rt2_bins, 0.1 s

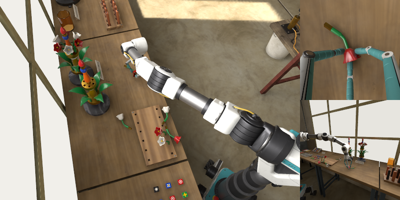R -147 -913 22, 0 -16 -99, -33 93 -15, 27, tips 0 -21 199, 17 10 199, -17 10 199. Base. Camera 535 -295 1289, -40 -29 -87, -60 80 1

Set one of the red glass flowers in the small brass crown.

0 128 128 136 127 127 131 237 128 128 128 128 128 128 128 128 128 128 128 128
